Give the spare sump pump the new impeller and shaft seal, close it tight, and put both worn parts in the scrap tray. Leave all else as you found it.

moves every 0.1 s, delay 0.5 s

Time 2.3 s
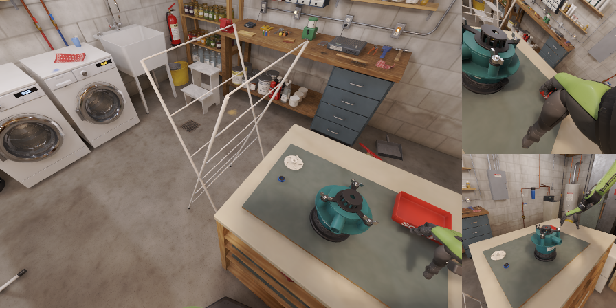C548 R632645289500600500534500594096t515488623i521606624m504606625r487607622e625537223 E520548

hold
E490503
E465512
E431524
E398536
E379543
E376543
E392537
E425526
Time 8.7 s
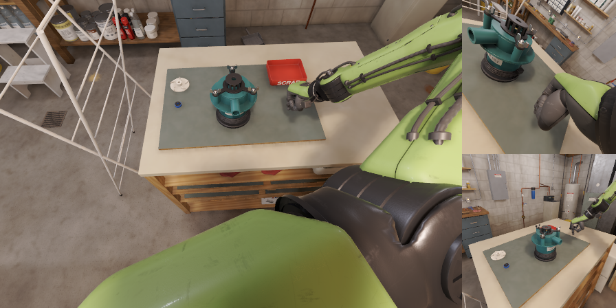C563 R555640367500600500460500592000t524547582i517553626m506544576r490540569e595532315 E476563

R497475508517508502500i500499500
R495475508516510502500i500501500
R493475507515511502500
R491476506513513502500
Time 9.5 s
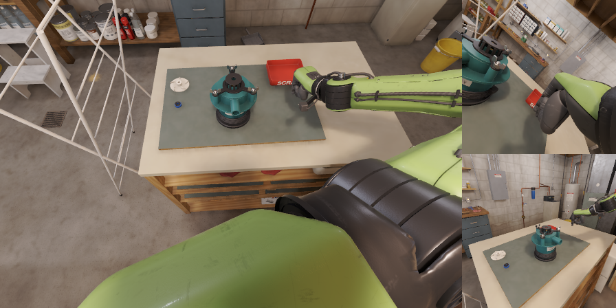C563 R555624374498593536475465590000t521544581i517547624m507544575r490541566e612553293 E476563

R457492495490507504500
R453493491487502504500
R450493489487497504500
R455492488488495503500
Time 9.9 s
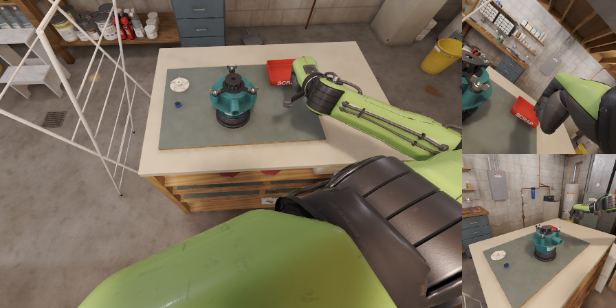C563 R550615377505587549495451587000t521544581i517548624m507544575r490541566e606586284 E476563

R473495492493496502500
R490498497
hold
hold
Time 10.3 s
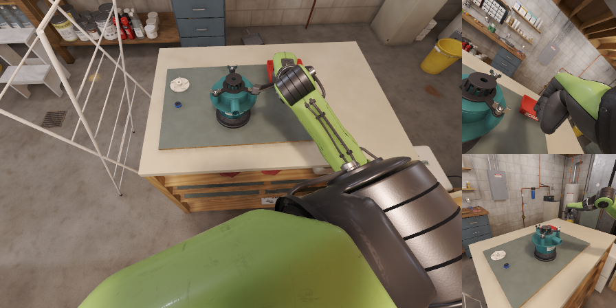C563 R533612374505592538507462592000t521544581i517548624m507544575r490541566e575615289 E476563

R500501500
hold
R501506500498501500500
R503514501495503500500
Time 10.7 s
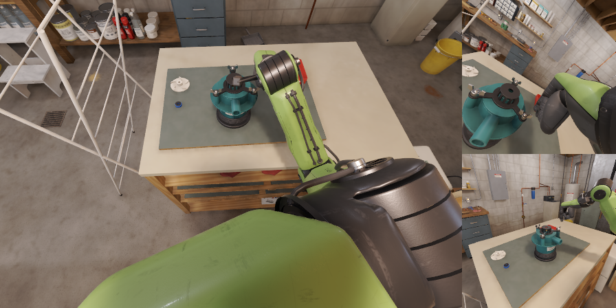C563 R521610371501596528503472596000t521544581i517548624m507544575r490541566e558620293 E476563

R503519501495502500500
R502520500497500500500
R500519500
R500517500500498500500
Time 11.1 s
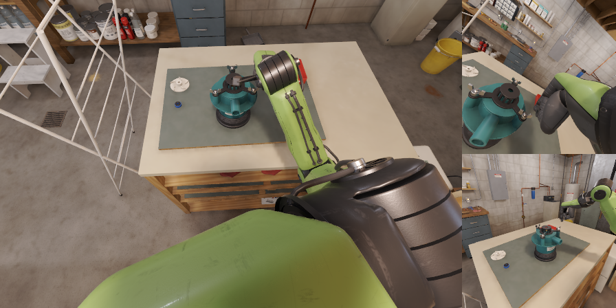C563 R521610371501596528503472596000t521544581i517548624m507544575r490541566e558620293 E476563

R501514500
R503509502500500500500
R506505506500502500500
R507502510500503500500
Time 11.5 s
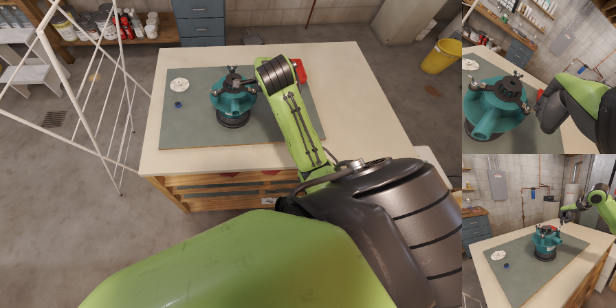C563 R522617371501597522505478597000t521544581i517548624m507544575r490541566e558621291 E476563

R506500513500503500500
R503500516i499504502
R497500516500499500500i499504502
R490500513500497500500
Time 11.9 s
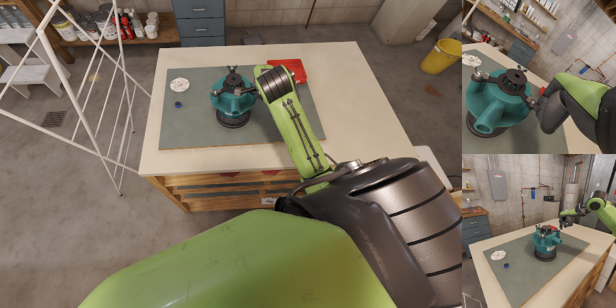C563 R522623371501597522504478597000t521544581i517548624m507544575r490541566e559622288 E476563

R486500507500496500500
R483500502500495500500
R483500496500494500500
R485500491500495500500i500501500
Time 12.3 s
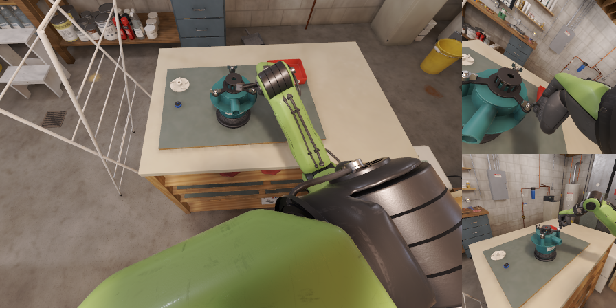C563 R525623376502598522507478597000t521544581i518545623m507544575r490541566e560621291 E476563

R490500486500496500500
R495500483
R502500483i500501500
R508499485500502500500
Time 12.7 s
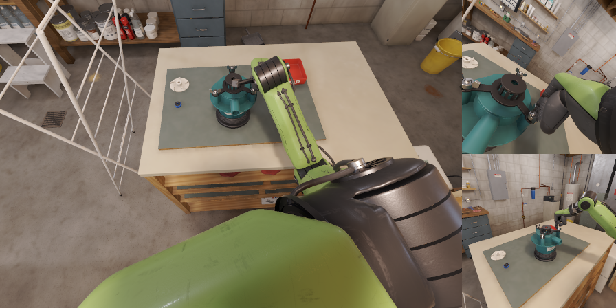C563 R519623379501598522502478598000t521544581i517548625m507544575r490541566e554621293 E476563

R513500490500504500500
R517500496500506500500
R517500503500506500500
R516500510500506500500i499502501
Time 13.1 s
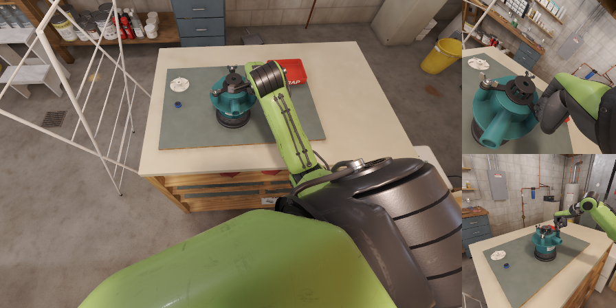C563 R515623374500598522496478597000t521544581i517549625m507544575r490541566e552623289 E476563

R511500515500505500500i499502501
R506500518
R499500517500500500500i499504501
R492500514500498500500
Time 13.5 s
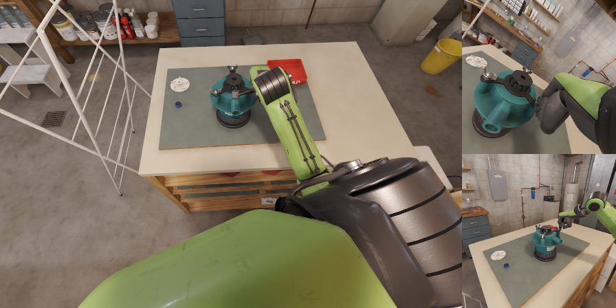C563 R520623370500597522501478597000t521544581i518547624m507544575r490541566e558623287 E476563

R487500509500496500500
R484499504500495500500
R483500498500494500500i499505502
R484500493500494500500i499505502
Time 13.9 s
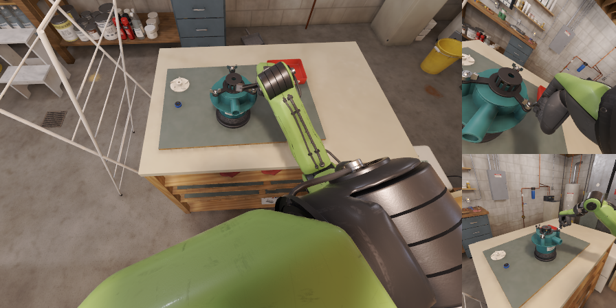C563 R525623375502598522507478597000t521544580i518545623m507544575r490541566e560621291 E476563

R487499487500495500500i499505502
R493499484500497500500
R500500483
R506500484500501500500
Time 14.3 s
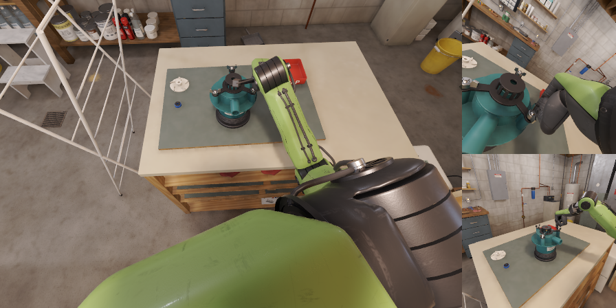C563 R520623379501598522503478598000t521543580i518546624m507544575r490541566e555621293 E476563

R511500488500503500500i500497499
R516500493500505500500
R520500499500506500500i500496499
R519499505500506500500i500499500
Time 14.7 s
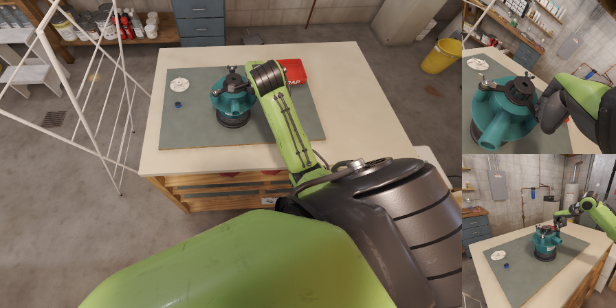C563 R516623375500597522496478597000t521544580i516553626m507544575r490541566e552623290 E476563

R512500507499505500500
R504500505
hold
hold
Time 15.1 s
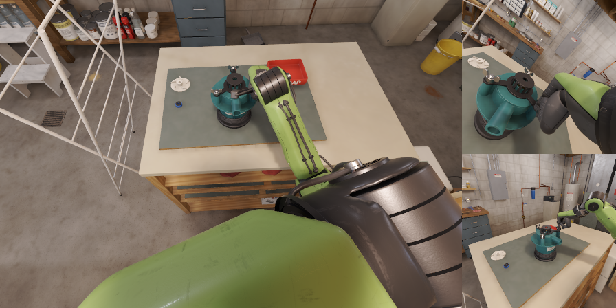C563 R520623370500597523500477597000t521544580i517549625m507544575r490541566e558623287 E476563

R501500502i499504501
R502501506
R503501511500501500500i499503501
R502502514
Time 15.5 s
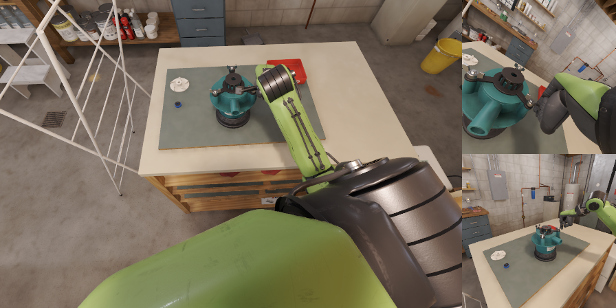C563 R524623372501598522506478597000t521544580i518545624m507544575r490541566e560621289 E476563

R498501516
R492501514500498500500
R486500510500496500500i499504502
R483500503500494500500
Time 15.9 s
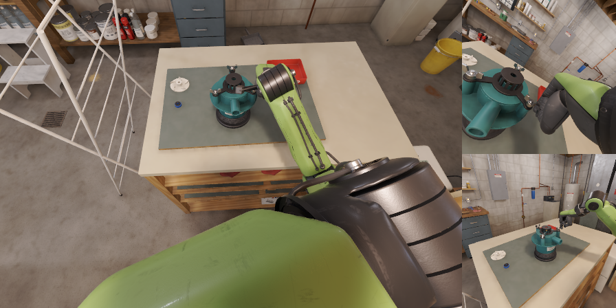C563 R524623373502597522506478597000t521544580i518545623m507544575r490541566e560621289 E476563

R482500496500494500500i499505502
R485500490500495500500i499505501
R489500486500496500500
R496500483i499501500
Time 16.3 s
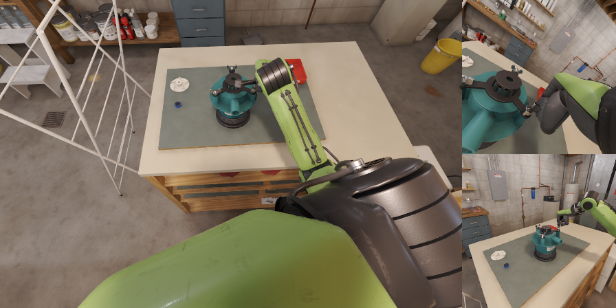C563 R523623378501598522506478597000t521544580i518545623m507544575r490541566e557620292 E476563

R502499483i500498500
R509499486500502500500
R515500490500505500500i501493498
R520500497499506500500
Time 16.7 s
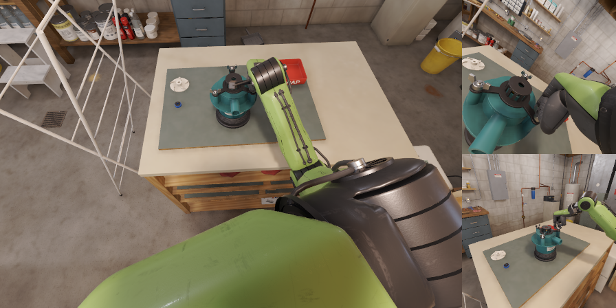C563 R516623377500598522498478598000t521544580i516552626m507544575r490541566e552622292 E476563

R525500503499507499500i500492498
R527501509499507499500i499492498
R524501515499506499500i499495498
R511501519i499500500
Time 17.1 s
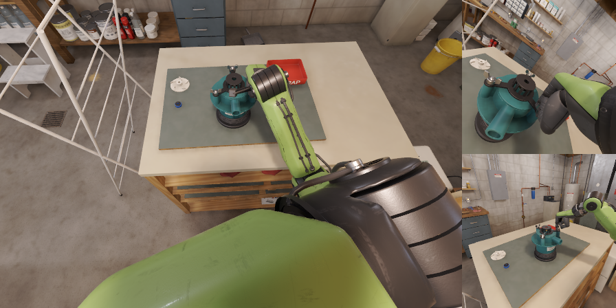C563 R517623371499597523497477597000t521544580i516558627m507544575r490541566e555623288 E476563

R497502519500500500500
R487501515500497500500i498505502
R479500511500495501500i498506503
R474501508500494501500i498507503
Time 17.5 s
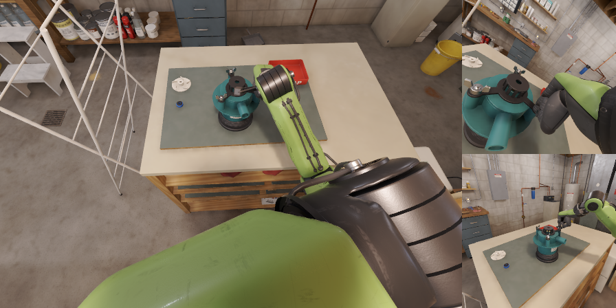C563 R523623372501597523505477597000t521544580i518543623m507544575r490541566e561622289 E476563

R492502504499500499500i497510504 B500500500
Ri497512504
R498504505500502499500i497510503
Ri498505501
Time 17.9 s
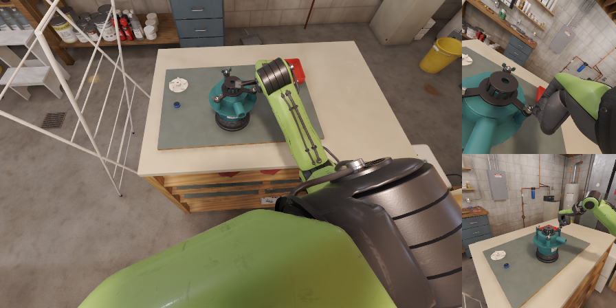C563 R523623378502598522506478597000t521543581i519538620m507544575r490541566e556621293 E476563

Ri498503501
R504499499i499501500
R504499501500502501500i500497499
R503499504500503502500i501495499
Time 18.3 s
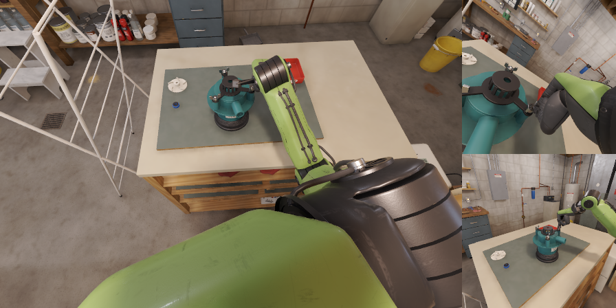C563 R521623378503598521503479598000t521544581i517548624m507544575r490541566e554621293 E476563

R501499505i500498500
R498499503i501496499
R494499499500498500500i500498499
R490499497500496500500
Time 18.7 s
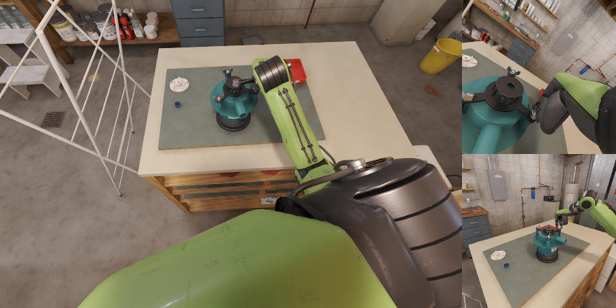C563 R521622378502598522503478598000t521544580i516554626m507544575r490541566e556621293 E476563

R488500493500496500500
R488500489500496500500i500502501
R491500485500497500500i500501500
R497499483i500501500
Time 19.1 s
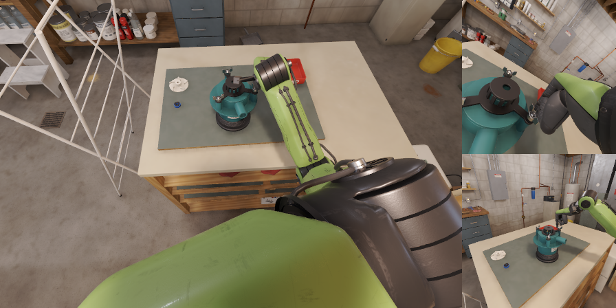C563 R522622380501598522506478597000t521544580i517549625m507544575r490541566e556620294 E476563

R504500484500501500500i500498500
R511500487500503500500i500499500
R516500491500505500500i500497499
R520501497499506499500
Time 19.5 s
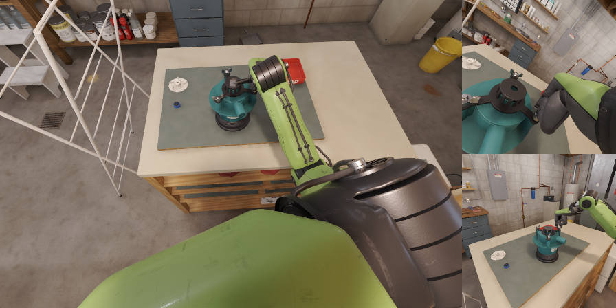C563 R518622377500598522501478598000t521544580i517549625m507544575r490541566e553621292 E476563

R519501505499506500500i500498499
R516501512500506500500
R509500516500504500500
R503500517i499504502
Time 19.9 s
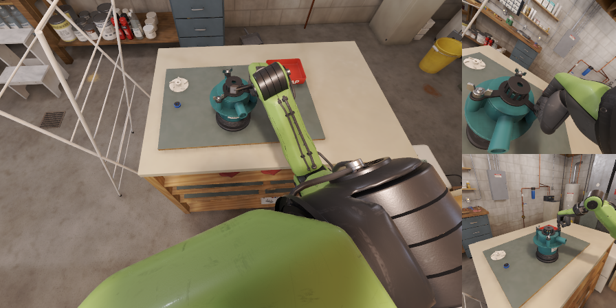C563 R519622372499598522501478598000t521544580i517551625m507544575r490541566e556622289 E476563

R497500515500499500500i499505502
R492500512500497500500i500501501
R487499507500496500500
R484499502500495500500
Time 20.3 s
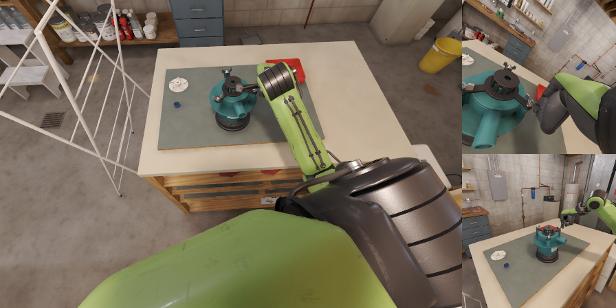C563 R525622373501598522510478597000t521544580i518544623m507544575r490541566e561621290 E476563

R484499496500494500500i500501500
R485500491500494500500
R490501487500496500500
R495500485500497500500
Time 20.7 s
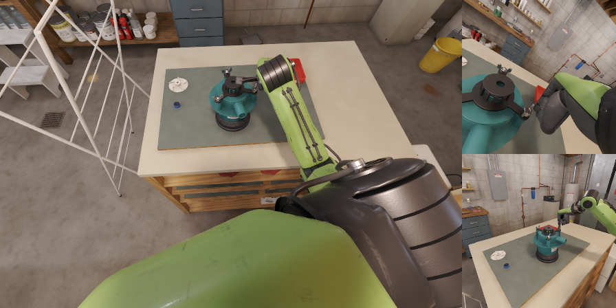C563 R524622379502598521509479597000t521544580i517548625m507544575r490541566e558619293 E476563

R501500485500499500500i499502501
R506500486500501500500
R511500490500504500500
R515500494500505500500
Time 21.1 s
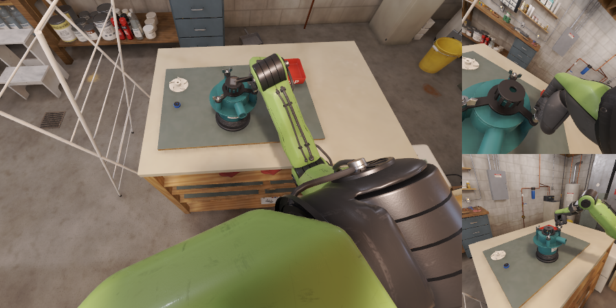C563 R518622378500598521502479598000t521544580i518546624m507544575r490541566e553621293 E476563

R515500500500506500500
R513500506500506500500
R509500507
hold
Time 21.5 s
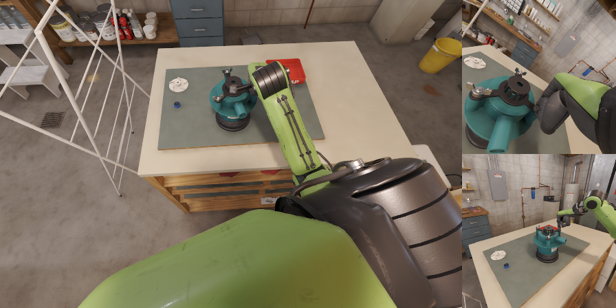C563 R518622372500598522500478598000t521544580i517547624m507544575r490541566e555623289 E476563

hold
hold
R498498497
R495496495499499500500
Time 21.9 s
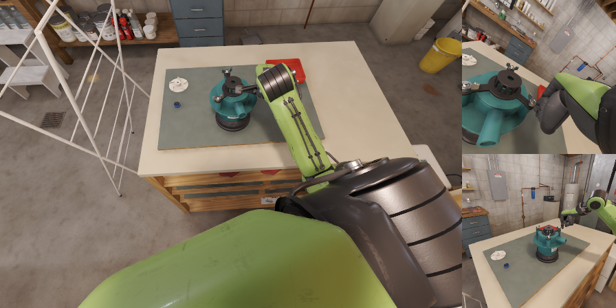C563 R524622372501598522508478597000t521544580i517547624m507544575r490541566e560621289 E476563

R495490495
R495485499
R491483506500499500500
R485485514499497500500
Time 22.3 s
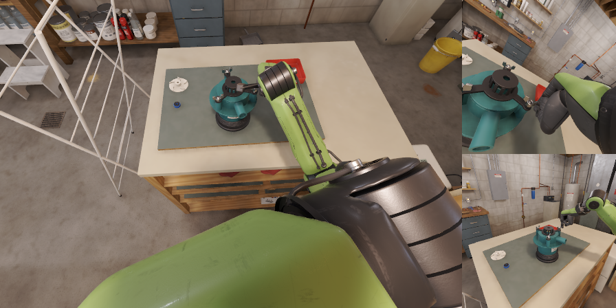C563 R525622373502598522509478597000t521544580i517548624m507544575r490541566e561621290 E476563

R475490525498494500500
R467497533497491500500
R463499536497490500500
R465500535497491500500
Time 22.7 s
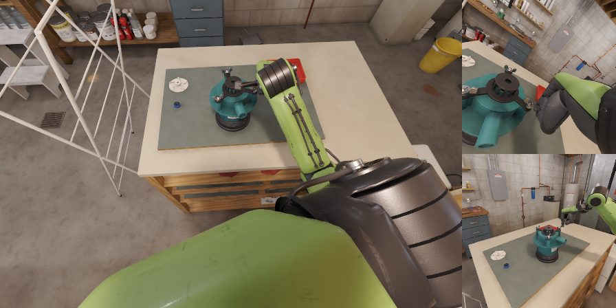C563 R523618371502598521508479597000t521544580i517548624m507544575r490541566e559620291 E476563

R470501530497492500500
R476502524498494500500
R486501514
hold
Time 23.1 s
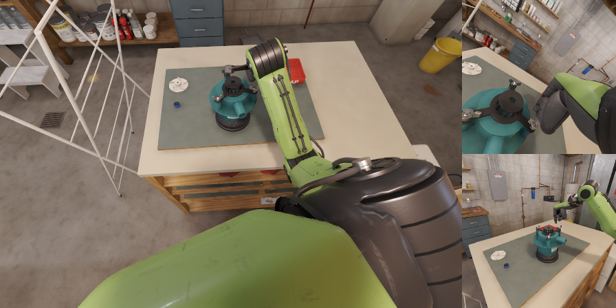C563 R514614380500598518500482598000t521544580i517548624m507544575r490541566e546618301 E476563

R500500500501500500500
hold
R500501500
R499508500500500500500
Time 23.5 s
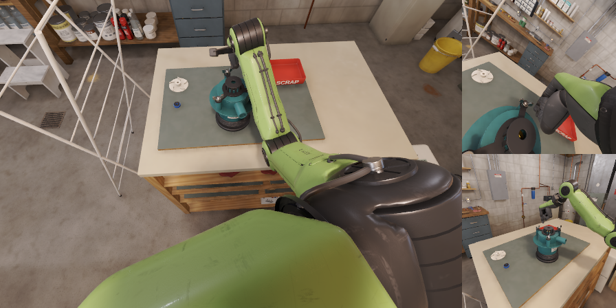C563 R501614393498599514489486598000t521544580i517548624m507544575r490541566e532612309 E476563

R499515500500499500500
R500518499
R501516500
R502512502
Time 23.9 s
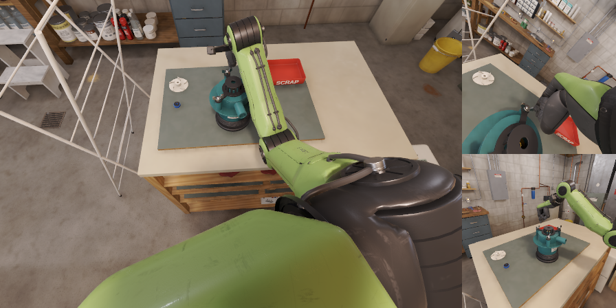C563 R500614394498599514488486598000t521544580i517548624m507544575r490541566e531612310 E476563

R503508505500501500500
R504504508500502500500
R504501512500502500500
R501499515
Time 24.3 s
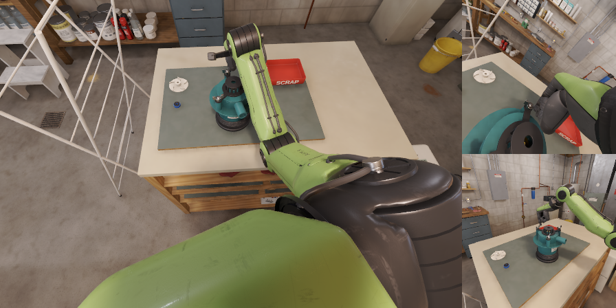C563 R500619394498599514487486598000t521544580i517548624m507544575r490541566e532614307 E476563

R497499516500500500500
R491500513500498500500
R486501508500496500500i499505502
R483500501500495500500
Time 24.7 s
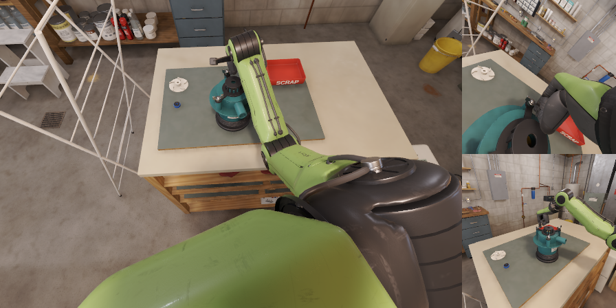C563 R501623396498599514488486598000t521544580i517547624m507544575r490541566e533614307 E476563

R483500495500495500500i499505502
R486500490500496500500
R490500486500497500500
R496500483500498500500i500501500
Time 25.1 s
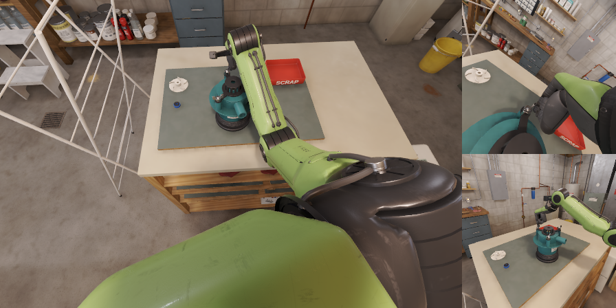C563 R500623402498599514488486598000t521544580i518544623m507544575r490541566e531611311 E476563

R501500483i501497499
R508500486500502500500i501494498
R513500490500503500500
R517500496500505500500i501489497
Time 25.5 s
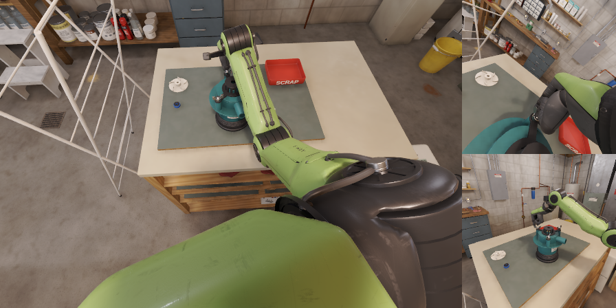C563 R493623400497599514482486597000t521544580i517551626m507544575r490541566e527611310 E476563

R521500503499506499500i500492498
R521500511500505500500
R514500516500504500500
R505500518
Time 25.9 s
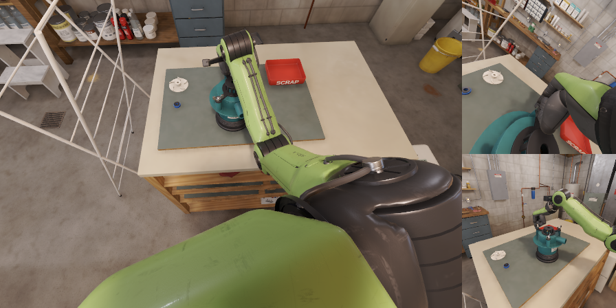C563 R494623394497599514481486597000t521544580i517556627m507544575r490541566e529614306 E476563

R497500517
R492500514500498500500
R488500510500497500500
R485500503500496500500i499503501
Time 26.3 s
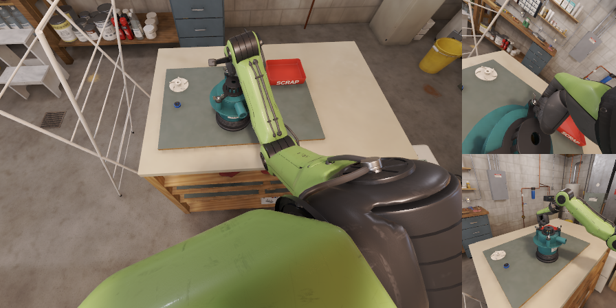C563 R500623395498599514487486598000t521544580i518545623m507544575r490541566e533614307 E476563

R483500497500495500500i499504501
R484500491500495500500i499504501
R487499487500496500500i499504501
R494500483i499504501
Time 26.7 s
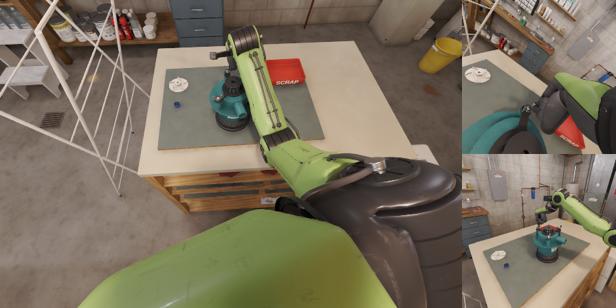C563 R500623401498599514488486598000t521544581i518544623m507544575r490541566e531611311 E476563

R500500482500499500500
R506500484500501500500
R511500488500503500500
R516500494500504500500i500499500
